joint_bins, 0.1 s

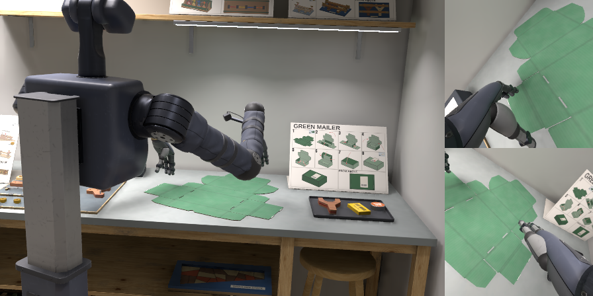R joints 55 19 -29 71 36 -96 11, 647 -207 1015, -31 -2 -95, 94 16 -31, 29, tips 55 104 74, 27 143 97, 5 154 102, -18 145 97, -40 121 88. L joints 53 12 -30 58 28 -84 20, 671 171 938, -32 -7 -95, -95 -1 32, 96, tips 15 12 123, 21 -106 124, 4 -106 125, -13 -107 122, -28 -104 102. Torso joints 786. Base. Camera -951 -865 1504, 88 42 -23, 44 -90 3

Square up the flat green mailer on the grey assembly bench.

128 128 128 128 128 128 128 80 128 128 128 128 128 128 128 128 128 128 128 128 128 128 128 129 126 126 126 127 129 128 255 128 128 128 128 128 128 128 128 128 128 128 128 128 128 128 128 128 128 128
